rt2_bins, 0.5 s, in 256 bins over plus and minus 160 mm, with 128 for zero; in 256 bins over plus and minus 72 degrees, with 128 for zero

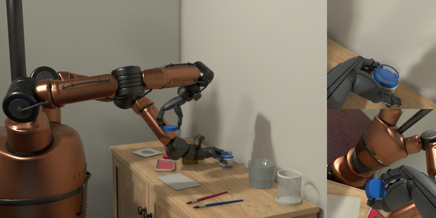R 498 -2 215, 0 0 -100, -99 14 0, 39, tips 12 13 104, 17 65 105, 3 64 105, -10 58 102. L 740 176 34, 87 -30 -38, -33 -94 -2, 72, tips 13 3 105, 18 -81 105, 3 -82 105, -10 -83 102. Camera 352 -1654 618, 7 98 -20, 100 -7 0

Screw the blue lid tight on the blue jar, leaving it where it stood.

0 128 128 128 128 128 128 177 128 128 128 128 128 128 128 128 128 128 128 128 128 128 128 128 128 128 79 128 124 128 128 134 128 128 133 128 128 134 128
